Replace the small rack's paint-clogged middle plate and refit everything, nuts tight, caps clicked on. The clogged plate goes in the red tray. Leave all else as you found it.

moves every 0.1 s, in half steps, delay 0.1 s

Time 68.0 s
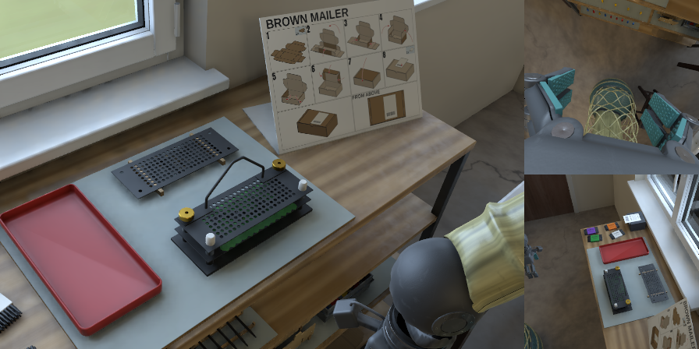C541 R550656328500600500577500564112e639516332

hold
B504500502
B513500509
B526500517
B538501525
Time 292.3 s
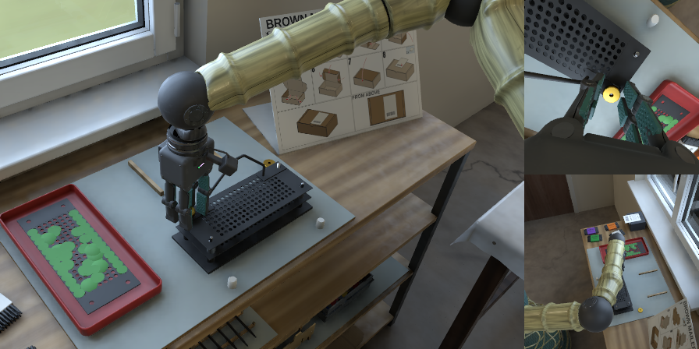C541 R484677424500600500440500420034e591581462

R502498499502604499500
R500498500502604499500e495468482
R500498500502604499500
R500498500502604499500e493466479
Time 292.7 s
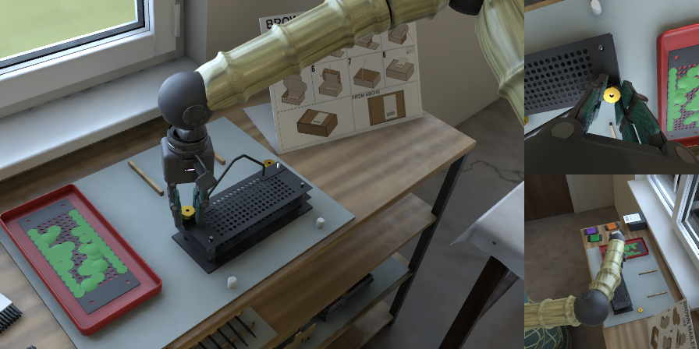C541 R484677424500600500401500486024e590574459

R500498500502604499500
R500498500502604499500e490462473
R500498500502604499500
R500498500502604499500e488460470
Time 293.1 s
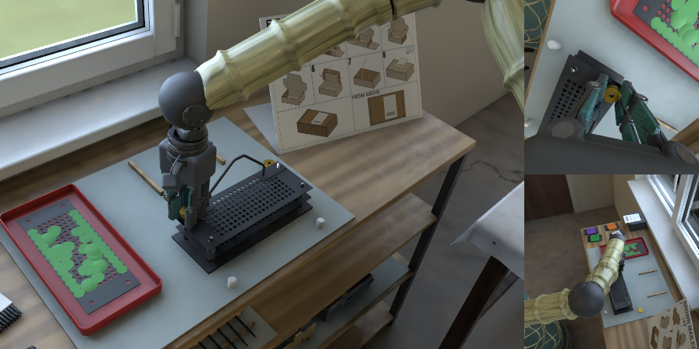C541 R484677424500600499420500561024e589567454

R500498500502604499500
R500498500502604499500e484458463
R500498500502604499500
R500498500502604499500e480454454
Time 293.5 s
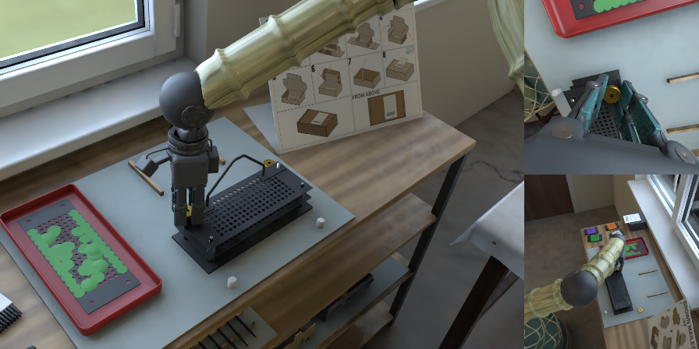C541 R484677424499600500487500599024e586558447

R500498500502604499500
R500498500502604499500e478456446
R500498500501604497500
R500498500501604497500
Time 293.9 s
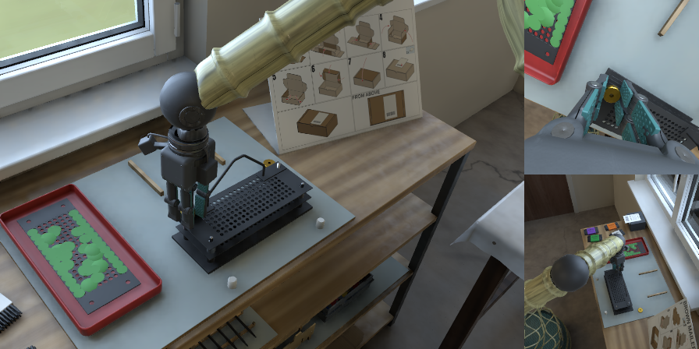C541 R484677424499600500562501579024e582548437

R502496499502604499500e471456434
R502496499502602499500
R502496499502602499500
R502496499501604497500e466468425
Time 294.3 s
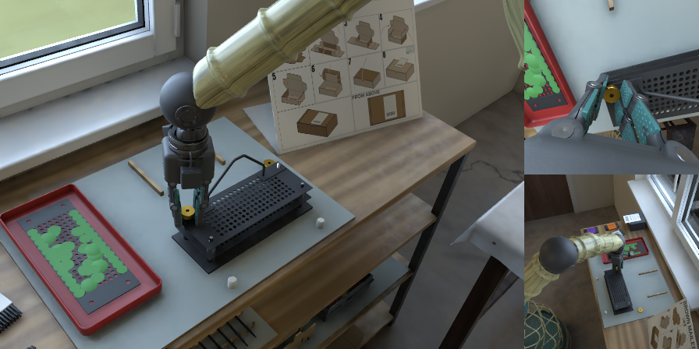C541 R484677424499600499599501512024e576540423

R501496497501604497500
R502496499501604497500e463476424
R501496497501600497500
R499498498500478500500
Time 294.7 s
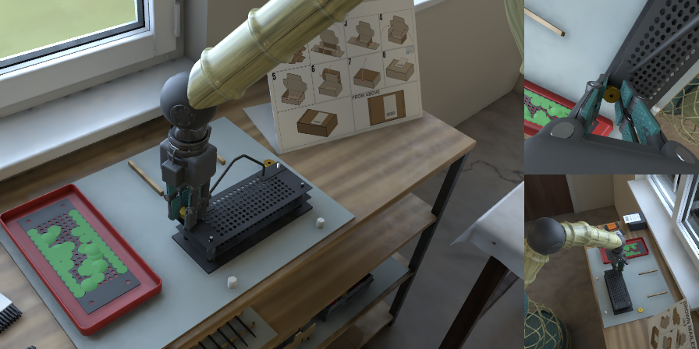C541 R484677424500600500579500439024e568534407

hold
R501500502
hold
hold
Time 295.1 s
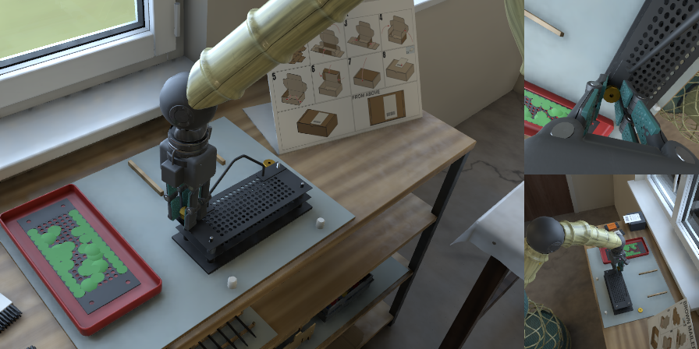C541 R484677424500600500584500445024e568534408

R500500500500496500512
hold
hold
hold
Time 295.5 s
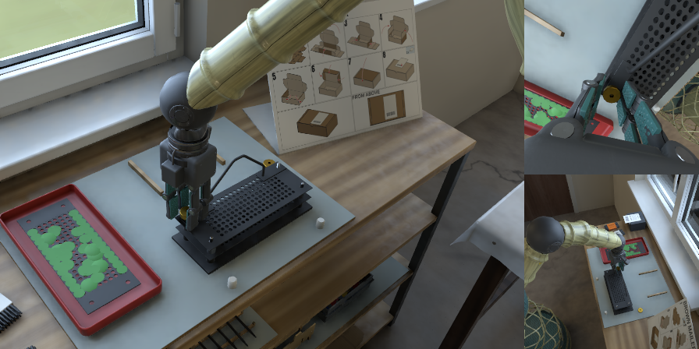C541 R484677424500600500584500446036e569534408

hold
hold
R500480500500500500504
R502460499500496500500e524484498
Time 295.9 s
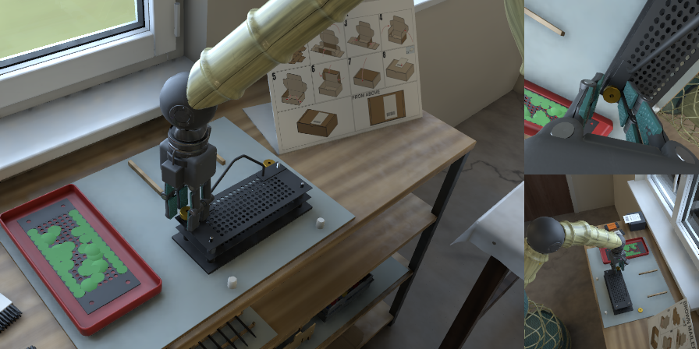C541 R484677424500600500585500447036e569534408

R503442501502476499500e542484514
R506434506502450499500e555488534
R513420520500422500500
R525412534500402500500
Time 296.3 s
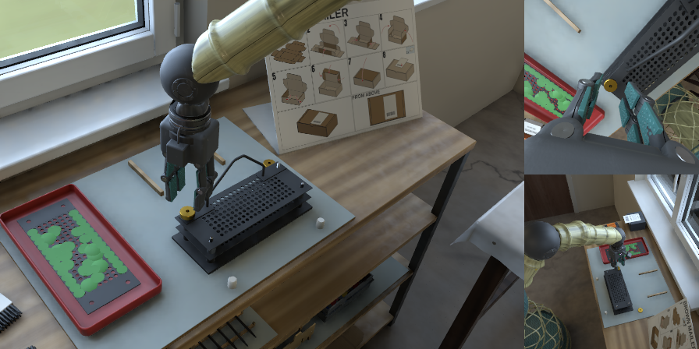C541 R485664425500600501596500471040e577531411

R539414551500394500500e606516590
R547428566499394498500e608532598
R554452578499396498500e602544595
R556470581500398500500e595552587
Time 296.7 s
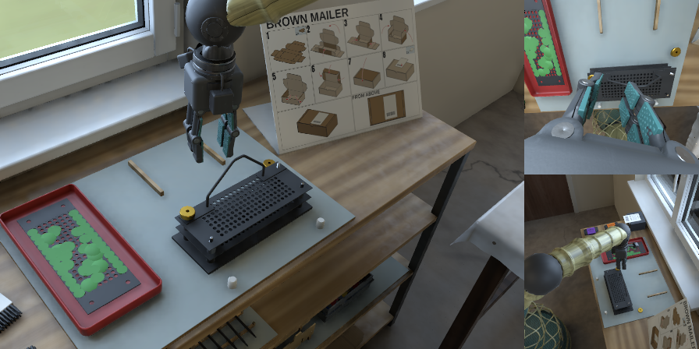C541 R494646437499600500588500548040e599533430

R557486580500400500500e585558581
R558502582499402498500e577564574
R556520579499402498500e569568569
R553534576502402499500e564572563
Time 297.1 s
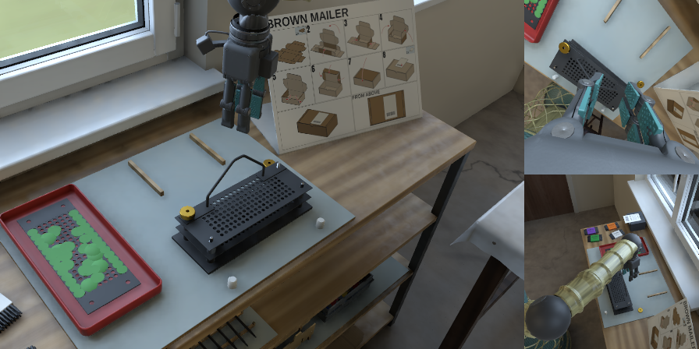C541 R506645456500600500531501595040e619546448

R550546571503402501500e556572556
R544558565500402500500e547574549
R540570556500402500500e537572543
R533582548502402499500e529572541
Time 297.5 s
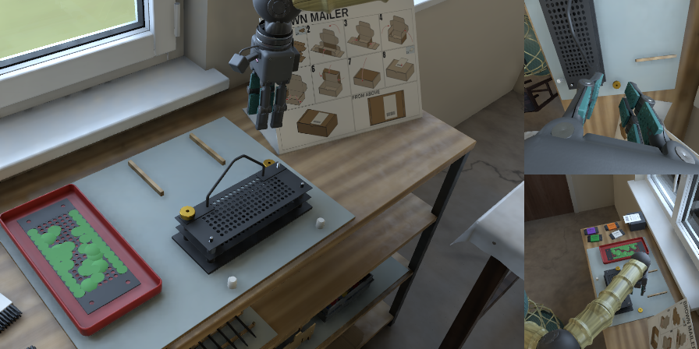C541 R517656471500600499458500591040e632562461

R525588539503400501500e520570537
R516590525500398500500e510564531
R510586515500402500500e502556524
R506568506501418502500e500542516
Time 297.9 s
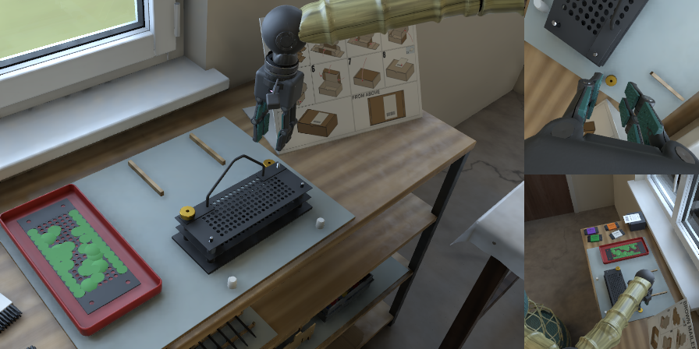C541 R522675478500600499407500537040e636578469

R503546501501440502500e500530512
R502520499501468502500
R499506498500490500500
hold
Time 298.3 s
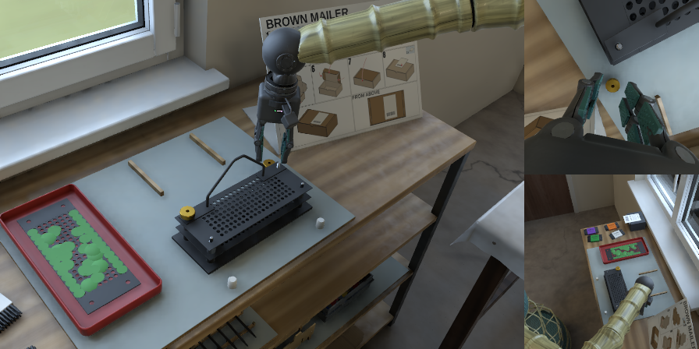C541 R523684479500600500400500500040e636585472

hold
hold
R499500498
R498512496
R497526495
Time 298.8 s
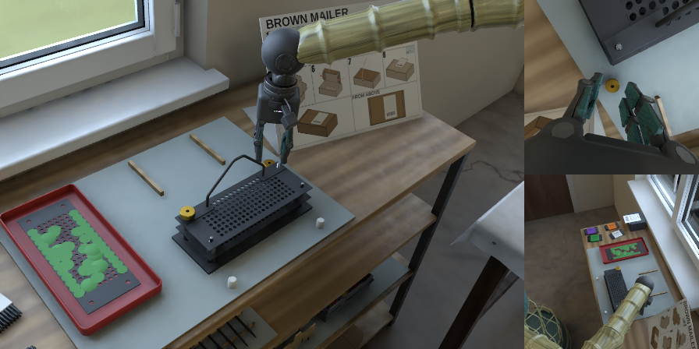C541 R523684479500600500400500500040e636585472

R498530496
R501526497
R501518497
R499512498
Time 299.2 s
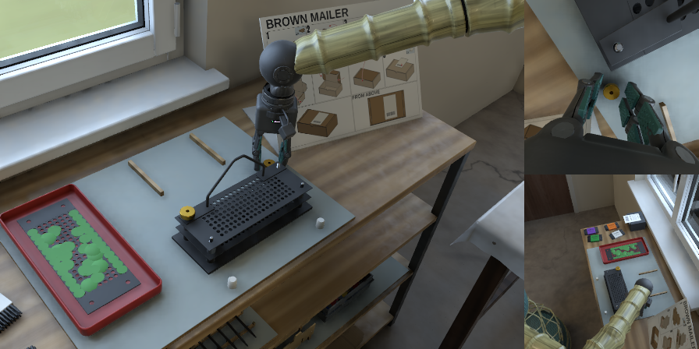C541 R523690479500600500400500500040e634586472

R500506500
hold
hold
hold
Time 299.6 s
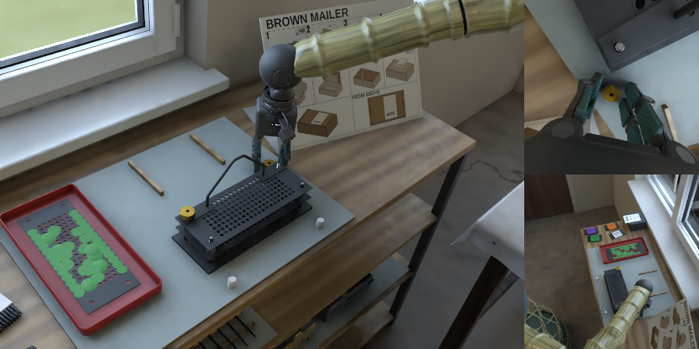C541 R523692479500600500400500500040e633586472

R499498498502500499460
hold
hold
hold
hold
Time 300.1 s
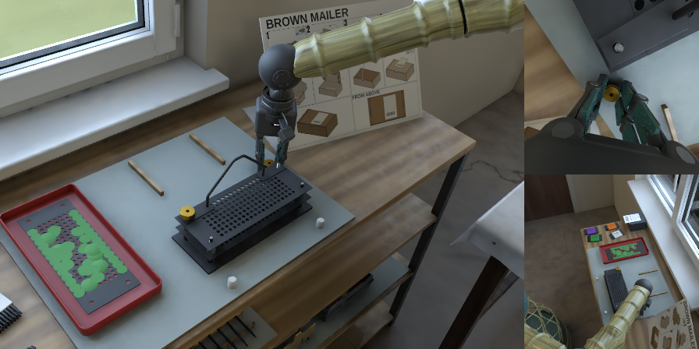C541 R522692479500600500400500500025e633586472

hold
R500488500
R499474498500496500500
R500460496500478500500e515498499
R502448492500458500500
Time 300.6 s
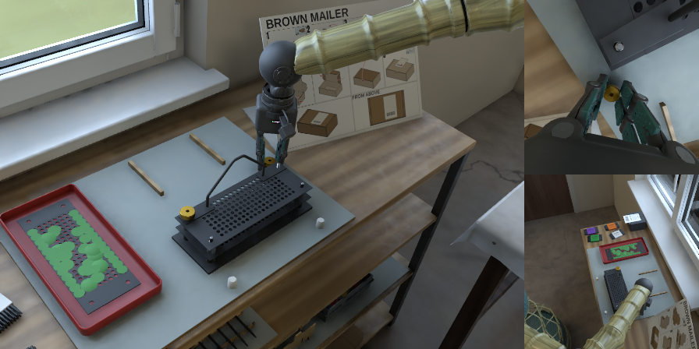C541 R522689479500600500400500499024e634585472

R504428482500436500500
R504414466500420500500
R509430445500412500500e528492496
R513458432499414498500e521502500
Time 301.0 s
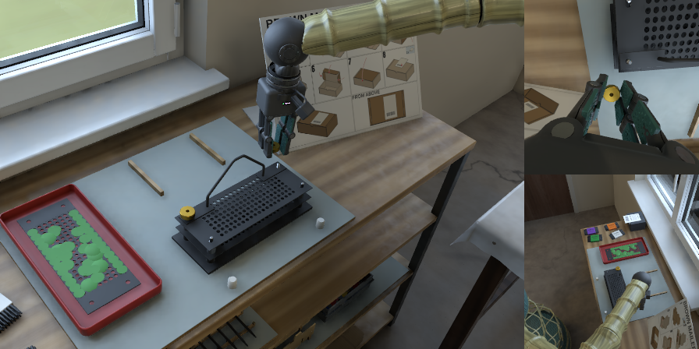C541 R523674475499600501411500455024e639583471

R511496444499428498500e511508503
R506518465499448498500e503514505
R502518483497472499500e500512504
hold
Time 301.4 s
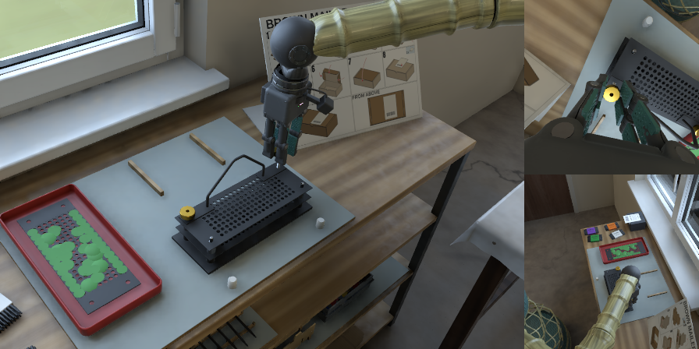C541 R525671463500600501447501416024e642584471

R500500500
hold
R499500498
R499504498
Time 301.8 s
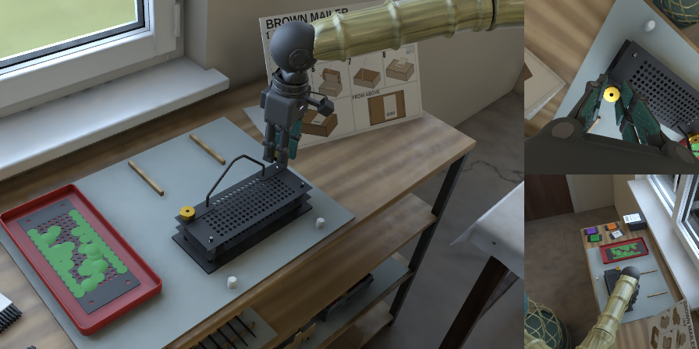C541 R525672463500600500450500413024e642585471

R501508497
R501510497
R500510500
R500510500
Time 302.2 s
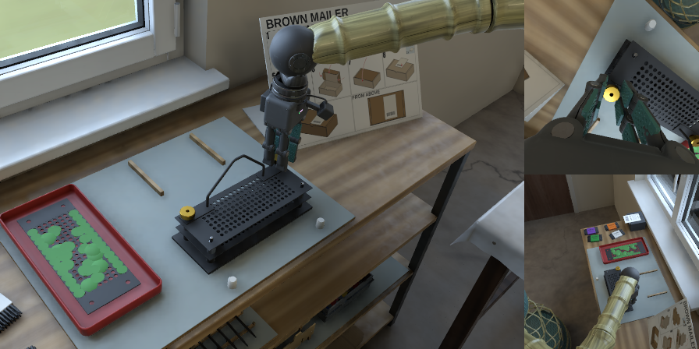C541 R526674463500600500450500414024e642585472

R499508498
R499504498
hold
hold
R499500498501544502500
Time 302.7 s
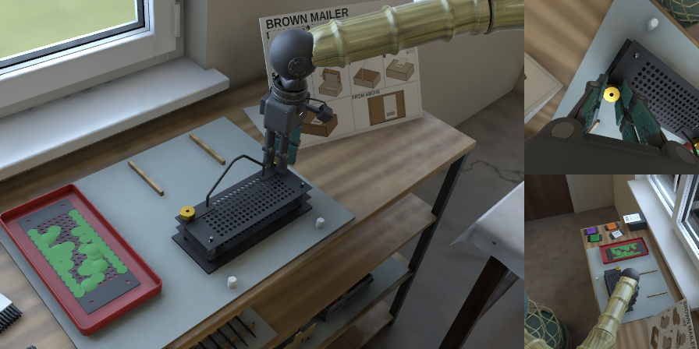C541 R526675463500600500450500414024e641585472

R499500498501588502500e497486495
R499502498500602500500
R500502500500604500500e493482492
R500502500502604499500
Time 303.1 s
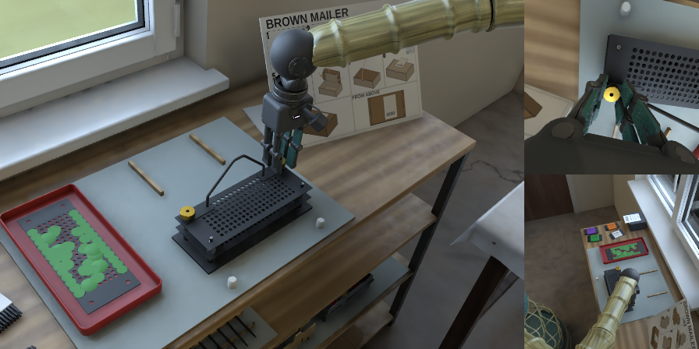C541 R526676463500600500414500450024e641582471

R500502500500604500500e493480492
R500502500500606500500e493482492
R500502500502606499500
R500502500500604500500e480450477
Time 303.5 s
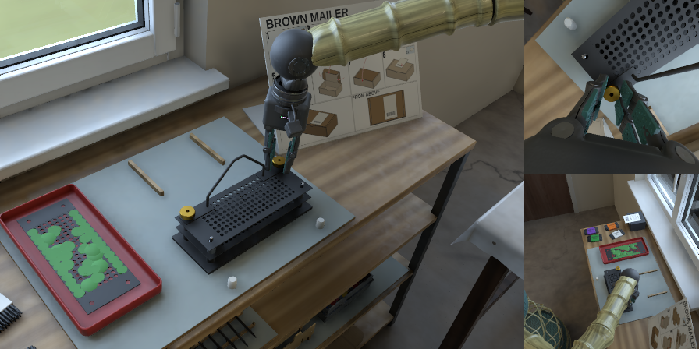C541 R526676463499600500404499527024e640578469

R500502500500604500500
R500502500501606497500
R500502500499606498500
R502502499500606500500e479460477
